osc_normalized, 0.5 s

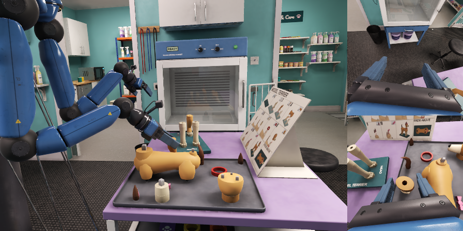R 510 -141 103, 76 -4 -64, -6 -100 0, 60. L 491 404 228, 53 55 -65, 72 -69 0, 94. Base. Camera 286 -963 393, 26 94 -22, 96 -28 -4

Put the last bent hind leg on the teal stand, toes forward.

[0.012, -0.002, -0.020, 0.000, 0.000, 0.000, 0.58, 0.000, 0.000, 0.000, 0.000, 0.000, 0.000, -1.00, 0.000, 0.000, 0.000]
